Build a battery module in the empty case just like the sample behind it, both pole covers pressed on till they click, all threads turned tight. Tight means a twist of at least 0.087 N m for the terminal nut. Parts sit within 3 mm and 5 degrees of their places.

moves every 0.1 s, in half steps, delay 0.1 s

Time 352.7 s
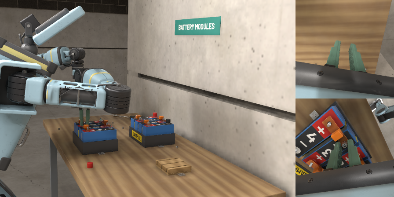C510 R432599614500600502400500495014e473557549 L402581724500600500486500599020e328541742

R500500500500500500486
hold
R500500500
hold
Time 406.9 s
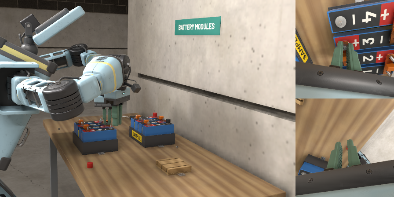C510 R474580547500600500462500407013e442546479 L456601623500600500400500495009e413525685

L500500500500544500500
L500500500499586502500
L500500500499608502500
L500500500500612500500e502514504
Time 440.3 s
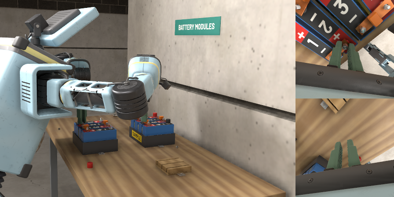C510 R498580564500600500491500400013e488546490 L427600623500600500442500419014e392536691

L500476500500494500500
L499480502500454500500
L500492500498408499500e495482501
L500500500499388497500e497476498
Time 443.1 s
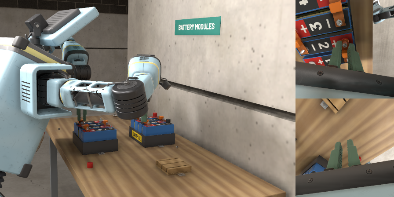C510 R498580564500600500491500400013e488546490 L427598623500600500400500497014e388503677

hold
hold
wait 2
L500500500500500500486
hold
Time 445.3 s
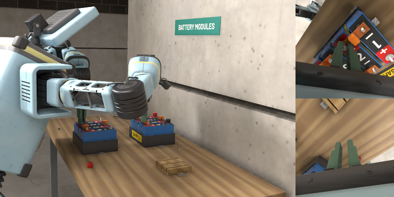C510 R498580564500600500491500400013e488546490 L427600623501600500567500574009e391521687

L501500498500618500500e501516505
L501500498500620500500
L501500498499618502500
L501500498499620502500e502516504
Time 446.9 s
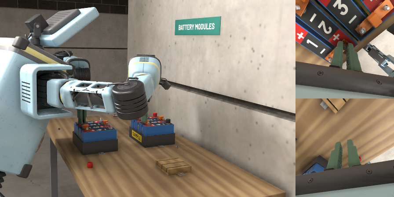C510 R498580564500600500491500400013e488546490 L427600623501600499442500418009e392534691

L500500500502500501505
hold
hold
L500498500
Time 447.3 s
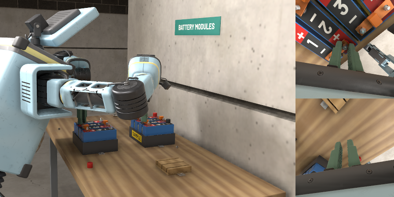C510 R498580564500600500491500400013e488546490 L427600623500600500442500418014e392533691

L500486500
L500474500500494500500
L500480500500456500500
L500492500500410500500e497480498
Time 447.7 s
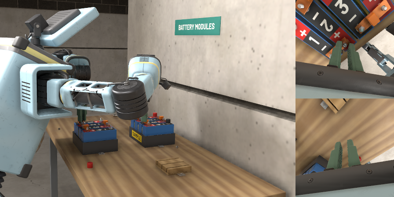C510 R498580564500600500491500400013e488546490 L427597623500600500447500415014e392532691

L500500500501386498500e498478496
L500500500501382498500
L500502500500382500500e497482498
L500500500498380499500
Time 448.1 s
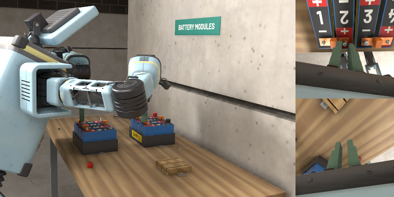C510 R498580564500600500491500400013e488545490 L427596623500600500528500404014e391528690

L500500500500380500500
L500498500501380498500e496476495
L500500500501382498500
L498500499500382500500e495472492
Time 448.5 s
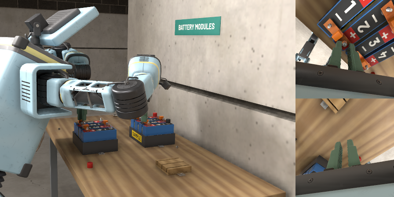C510 R498580564500600500491500400013e488546490 L427596623500600500593500462014e391524689

L500500500500382500500
L500500500501382498500
L501500498499382497500e495472490
L500500500498380499500
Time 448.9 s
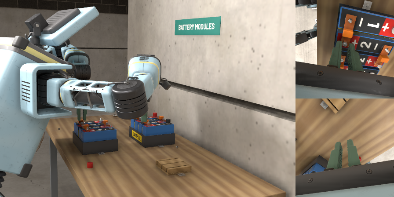C510 R498580564500600500491500400013e488546490 L427597623500600500588500548014e390518687

L500498500500380500500
L500500500500380500500e495464481
L500500500501380498500
L500500500500382500500
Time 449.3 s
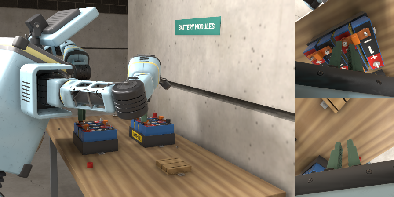C510 R498580564500600500491500400013e488546490 L427597623501600499516500599014e389511684

L500500500500382500500
L500500500500382500500
L498500499500382500500e494460468
L500500500500380500500
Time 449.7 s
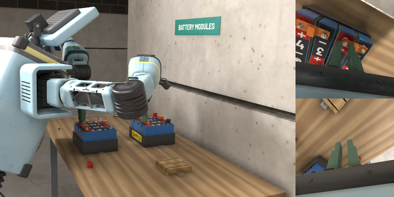C510 R498580564500600500491500400013e488546490 L427597623500600499434501575014e388505679

L501498498501382498500
L501500498501386498500
L500514500500426500500e504490481
L499526502e515520507
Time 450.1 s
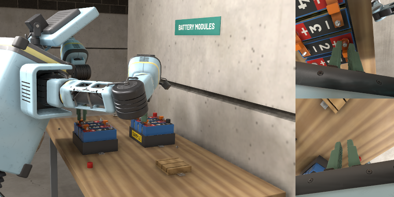C510 R498580564500600500491500400013e488546490 L427597623501600500400501500014e387496671

L499520502500496500500e512524514
L500508500e505508503
hold
hold
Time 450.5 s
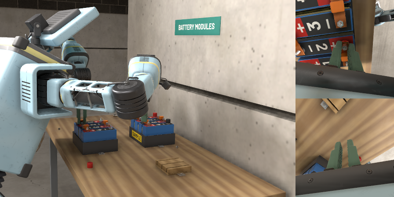C510 R498580564500600500491500400013e488546490 L427600623501600500400501495014e389499672

L500498500500500500486
hold
hold
L500500500
hold
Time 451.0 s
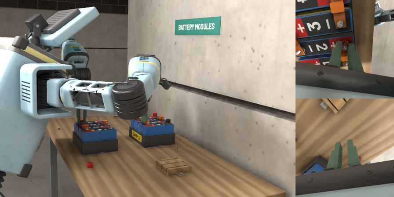C510 R498580564500600500491500400013e488546490 L427600623501600500400501495014e389499672

hold
L500500500500506500500
L500500500500544500500
L500500500499586502500
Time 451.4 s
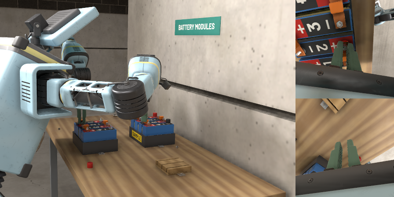C510 R498580564500600500491500400013e488546490 L427600623501600500400501501009e389499672

L502500501499608502500
L502500501500614500500
L502500501500614500500e504532524
L502500501500612500500
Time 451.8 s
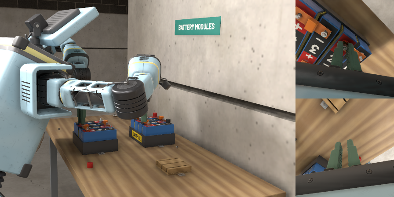C510 R498580564500600500491500400013e488546490 L427600623500600500431500573009e390506679

L503500499500614500500
L503500499500614500500e503528518
L503500499500612500500
L503500499500614500500e503522511
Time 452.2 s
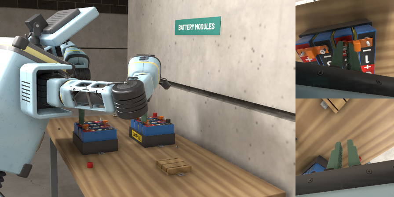C510 R498580564500600500491500400013e488546490 L427600623500600500510500600009e390513683

L503500499499614502500
L503500499499614502500
L501500498497612501500e502526513
L502500497498612499500
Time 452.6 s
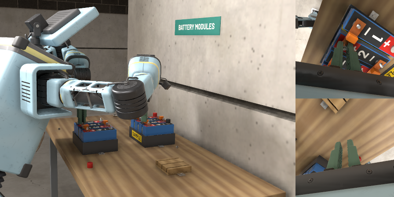C510 R498580564500600500491500400013e488546490 L427600623500600500581500558009e391519686

L502500497500614500500e503518507
L501500498499614502500
L501500498499614502500
L499500497499612502500e501514505
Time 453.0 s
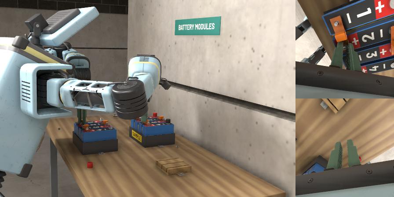C510 R498580564500600500491500400013e488546490 L427600623500600500597500477009e391523688

L499500497500612500500
L499500497500614500500
L498500499499614502500e502520504
L498500499501614503500
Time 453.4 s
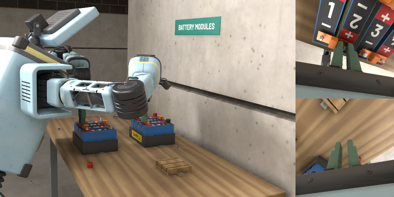C510 R498580564500600500491500400013e488546490 L428600623501600500547499412009e391527689

L498500499501614503500e503514502
L498500499500610500500
L498500499500574500500
hold
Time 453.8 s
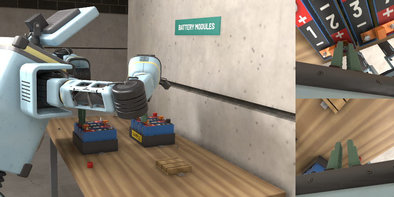C510 R498580564500600500491500400013e488546490 L427600623501600500469500405010e392531690

hold
L500500500500502500500
hold
L500500500500502500510
L500500500500500500503
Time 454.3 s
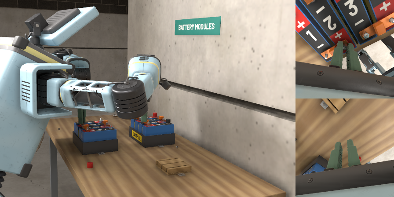C510 R498580564500600500491500400013e488546490 L427600623501600500464500407012e392531690

hold
L501484503
Re501500498 L499468502e494476499
L499466502
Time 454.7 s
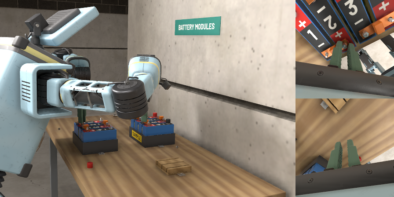C510 R498580564500600500491500400013e488546490 L427598623501600500464500407013e392531690

L498476503
L488488523500490500500
L474496550500480500510
L456500581500468500500
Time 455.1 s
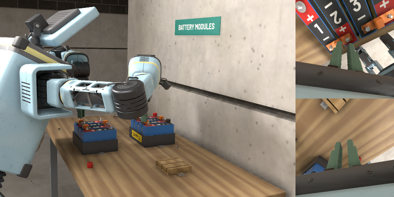C510 R499580564500600500491500400013e488546490 L426594626501600500469500405013e389527692

L444500604500458500500e395496570
L438500614500452500500e378500566
L437500616499450502500e365508561
L437502616501452503500e363514548
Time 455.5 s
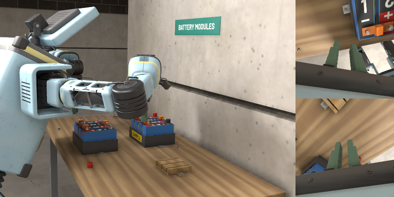C510 R498580564500600501491501400013e488546490 L413593649501600500501500400023e367527706

L439504617502452501500e363518534
L439524617500452500500e363530522
L437550616499452502500
L442570612502454501500
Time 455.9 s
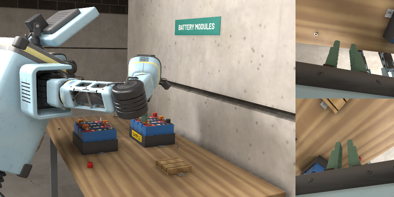C510 R498580564500600500491500400013e488546490 L399597674500600499537499407023e336532713

L447580603502458501500
L461566577502468501500
L475542548502480501500
L491520523
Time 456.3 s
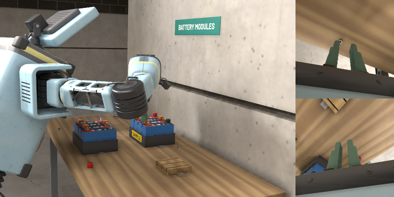C510 R498580564500600500491500400013e488546490 L388612694500600499561500421023e315543712

L498506508
hold
L500498500500498500500
hold
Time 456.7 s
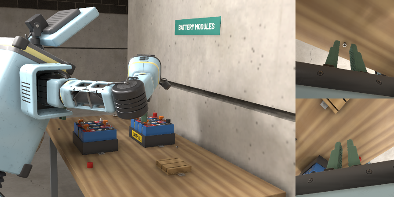C510 R498580564500600500491500400013e488546490 L387614695499600500562500422023e313544712

hold
L499500495501486498500
L495504490501468498500e494496499
L488520486500444500500e494502499
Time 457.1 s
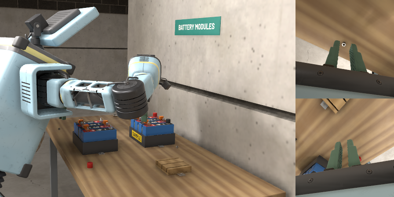C510 R498580564500600500491500400013e488546490 L387614695500600500569500427023e313544712

L485536482500426500500e496510500
L486548485500436500500
L490550489500454500500
L494540494500476500500
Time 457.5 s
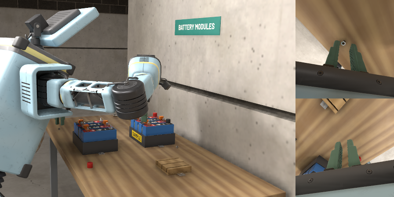C510 R498580564500600500491500400013e488546490 L384622691500600500594500466023e312546712

L499526497
hold
L500502500
hold
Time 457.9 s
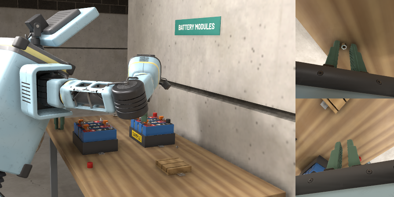C510 R498580564500600500491500400013e488546490 L384626691500600500596500472023e313548712

hold
L499502502
hold
hold
L500500500500502500477
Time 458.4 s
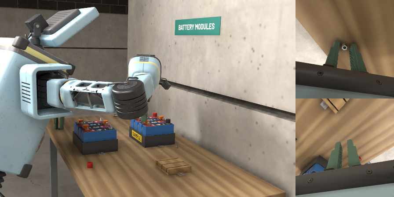C510 R498580564500600500491500400013e488546490 L383627691500600500596500472023e313548712

hold
hold
hold
L501500498500498500500
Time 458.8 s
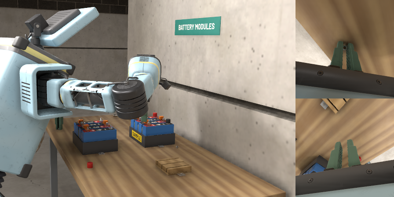C510 R498580564500600500491500400013e488546490 L383627691500600500596500471009e313548712

L504498493500486500500
L510492483502470501500
L522484467502446501500
L531478453500424500500e548490510
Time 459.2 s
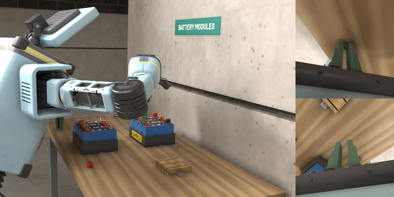C510 R498580564500600500491500400013e488546490 L385626689500600500598500482009e314548712

L534472448500412500500
L535466446500408500500
L536462445500408500500
L535462446501408498500e562484502
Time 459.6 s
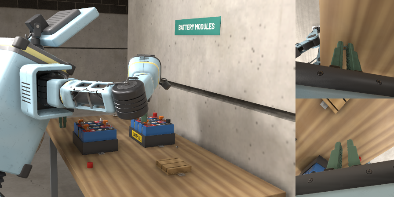C510 R498580564500600500491500400013e488546490 L392620678500600500590500543009e326547715

L535462446501408498500e567480498
L536462445500408500500e570482496
L536462445500406500500e573480491
L538460446501404498500e570476489
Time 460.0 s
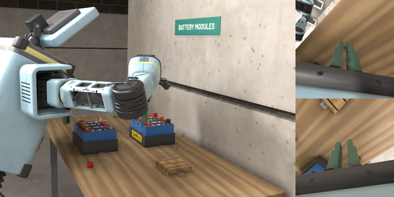C510 R498580564500600500491500400013e488546490 L400612666500600500543500590009e341543715

L538460446501404498500e570474484
L536460445500404500500e572470478
L539458444500402500500
L540462442500402500500
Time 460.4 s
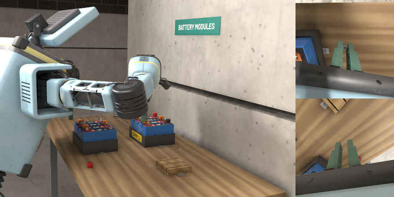C510 R498580564500600500491500400013e488546490 L408603654500600500472500596009e357537711

L538464441501400498500
L538472441501400498500
L536478445499406497500e557466460
L530488455498424499500
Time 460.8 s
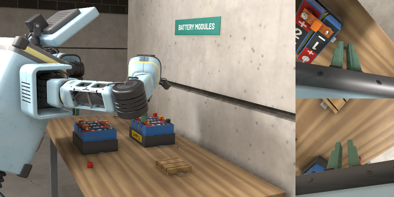C510 R498580564500600500491500400013e488546490 L417595642500600500414500552009e372531704

L521498469500444500500
L510510483500468500500
L506514494500486500500
L501510498
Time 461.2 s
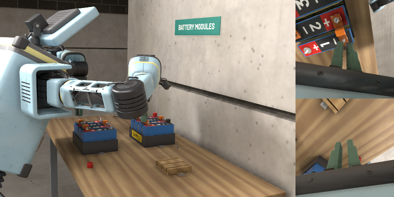C510 R498580564500600500491500400013e488546490 L422594634500600500401500511009e380527698

L500504500
hold
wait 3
L497500501
hold
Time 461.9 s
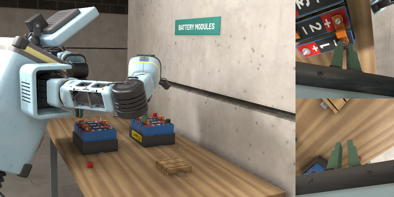C510 R498580564500600500491500400013e488546490 L422596634500600500400500509009e381528698

L499500502
hold
hold
L501506498499500497500
L504512498
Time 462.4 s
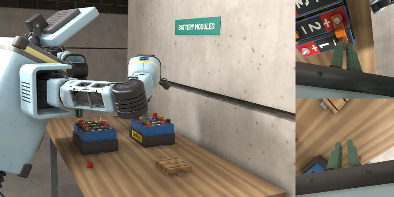C510 R498580564500600500491500400013e488546490 L422596634500600500400500509009e380528699

L504512498
L501508498
L501504498
L502502501
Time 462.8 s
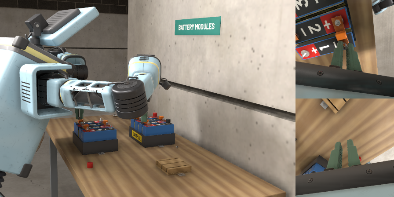C510 R498580564500600500491500400013e488546490 L422598634501600500400501509009e381529699

L501502503
L499502502
L498502499
hold
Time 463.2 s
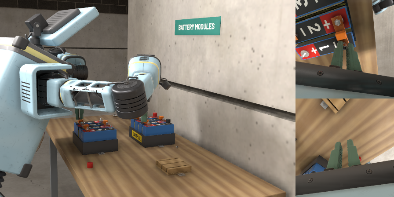C510 R498580564500600500491500400013e488546490 L422598634501600500400501509009e381530699

L500502500
L500504500
L500506500
L500506500
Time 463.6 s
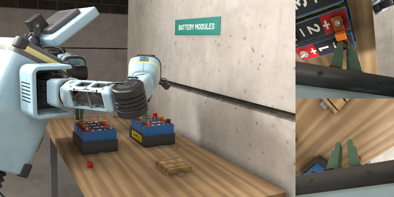C510 R498580564500600500491500400013e488546490 L422599634501600500400501509009e381530699

hold
hold
L500502500500548500500
L500504500500596500500
